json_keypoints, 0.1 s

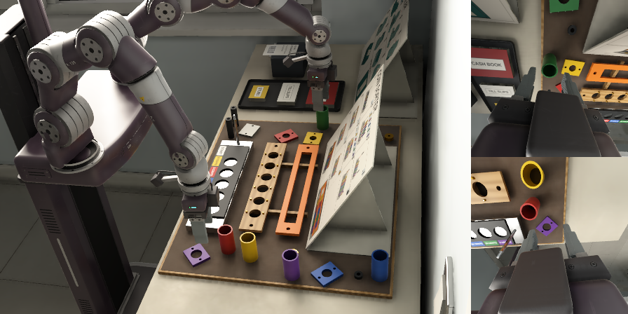R 378 -262 119, -2 0 -100, 12 -99 0, 54. L 569 303 104, 0 0 -100, -12 -99 0, 54. Base. Camera 804 -1190 1071, -26 75 -60, 96 24 -12
{"right": {"points": [379.6, -261.9, 238.6, 373.3, -225.7, 118.5, 382.2, -299.2, 118.7]}, "left": {"points": [569.7, 303.2, 223.9, 564.9, 266.4, 103.9, 573.5, 339.9, 103.9]}, "base": [0.0, 0.0, 0.000]}

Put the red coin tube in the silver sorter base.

{"right": {"points": [405.0, -230.3, 231.3, 399.0, -193.5, 111.4, 408.7, -266.8, 111.2]}, "left": {"points": [569.7, 303.4, 223.9, 564.9, 266.6, 103.9, 573.5, 340.0, 103.9]}, "base": [0.0, 0.1, 0.000]}
